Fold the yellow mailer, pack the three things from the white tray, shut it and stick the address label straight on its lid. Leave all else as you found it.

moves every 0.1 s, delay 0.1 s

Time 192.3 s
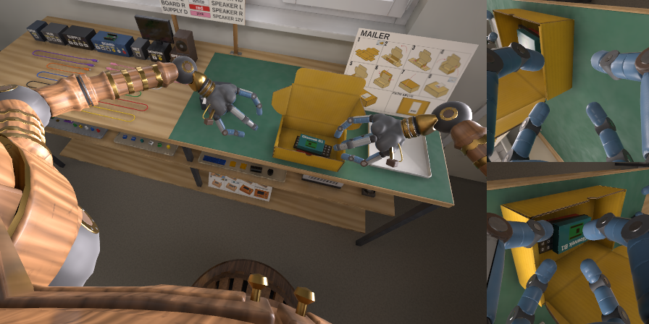C559 R588663368431570519470449581055t500463679i537500679m500537679r464500678e660612253 L508664396573565481437553443079t500550679i550500679m500451678r451500679e379594344

R501515498t500497501 L510500538e531504520
R500514499t500493502r497497502 L517500523501500500500e526503516
Rt500489504r494495503 L524501507e520502512
Rt500486506r492494504 L527501496e514500509
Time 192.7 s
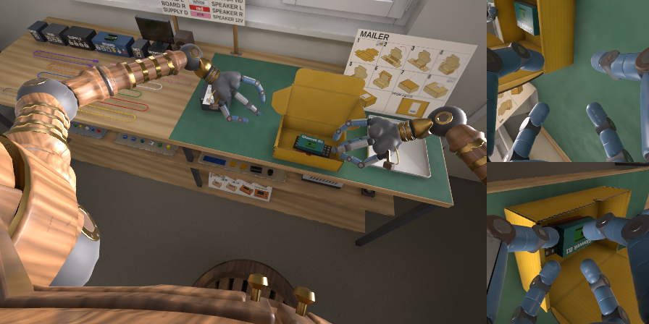C559 R588666368431570519471449581045t500472675i537500679m500537679r468505676e659614253 L513664412574564479438554444079t500550679i550500679m500451678r451500679e391596352

Rt500483507r490493504 L524500492e511499507
Rt500481507r489493504 L515499494
Rt500479508r488492505
Rt500477508r487491505
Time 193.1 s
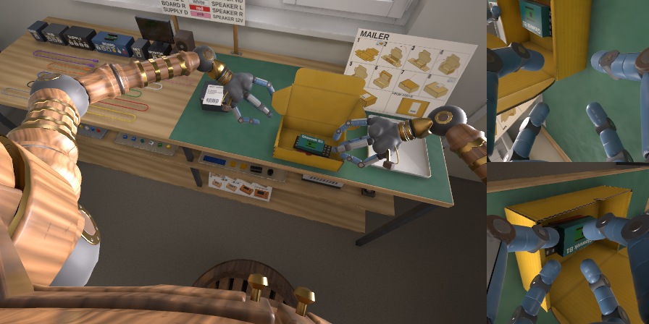C559 R588666368431570519471450581045t500472675i537500679m500537679r469505677e659613254 L523664410574564480437554444079t500550679i550500679m500451678r451500679e396596355

Rt500476508r486490505
Rt500474508r484489505
Rt500473509r483489505
Rt500472509r482489505 L501499494
